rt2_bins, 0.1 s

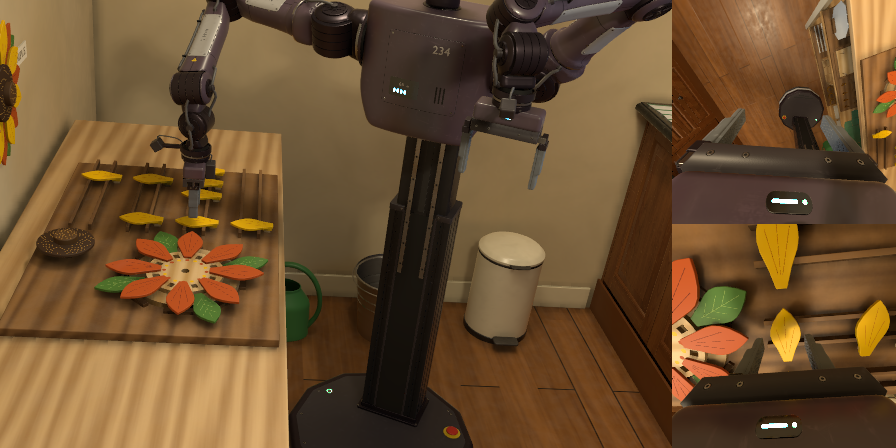R 262 -459 82, 0 0 -100, -90 -44 0, 58. L 455 234 422, 0 0 -100, 0 -100 0, 110. Base. Camera 1788 412 980, -84 -29 -46, -37 92 10

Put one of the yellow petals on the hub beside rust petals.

0 128 128 128 128 128 128 120 128 128 128 128 128 128 0 128 128 128
